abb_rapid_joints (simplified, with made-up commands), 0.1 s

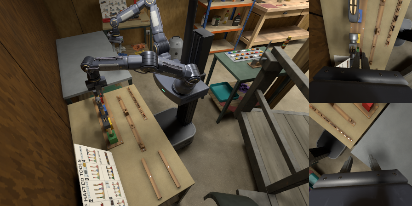R joints 90 15 68 102 -26 62 -61, 374 -429 1080, 13 12 -98, 71 -71 0, 49. L joints -14 62 17 42 -33 87 -62, 627 46 1076, -1 0 -100, -100 0 1, 5. Torso joints 592. Base. Camera 622 800 1746, -30 -60 -74, -89 45 -1
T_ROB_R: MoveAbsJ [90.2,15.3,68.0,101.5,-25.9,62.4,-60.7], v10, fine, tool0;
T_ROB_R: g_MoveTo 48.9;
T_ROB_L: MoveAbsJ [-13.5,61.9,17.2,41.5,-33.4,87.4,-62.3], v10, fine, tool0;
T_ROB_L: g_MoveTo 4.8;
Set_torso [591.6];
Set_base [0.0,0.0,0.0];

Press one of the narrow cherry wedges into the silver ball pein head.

T_ROB_L: MoveAbsJ [-13.5,61.8,17.2,41.7,-33.4,87.2,-62.2], v10, fine, tool0;
T_ROB_L: g_MoveTo 0.0;
Set_base [-0.1,0.0,0.0];
